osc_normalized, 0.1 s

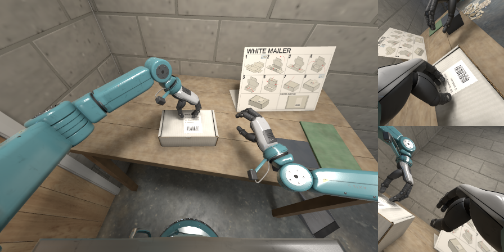R 474 -186 142, 77 32 -55, 55 8 83, 31, tips 14 24 125, 21 70 125, 4 70 125. L 550 5 101, -1 8 -100, -18 98 8, 33, tips 15 -24 124, 21 -71 126, 3 -73 126. Base. Head 0 52. Camera 158 0 519, 62 0 -78, 0 -100 0

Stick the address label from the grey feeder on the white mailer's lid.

[0.000, 0.000, 0.000, 0.000, 0.000, 0.000, 0.36, 0.000, 0.000, 0.000, 0.000, 0.000, 0.000, 0.000, 0.000, 0.000, -0.018, -0.002, -0.037, 0.000, 0.000, 0.000, 0.33, 0.000, 0.000, 0.000, 0.000, 0.000, 0.000, 0.000, 0.000, 0.000, 0.000, 0.000, 0.000, 0.000, 0.000]
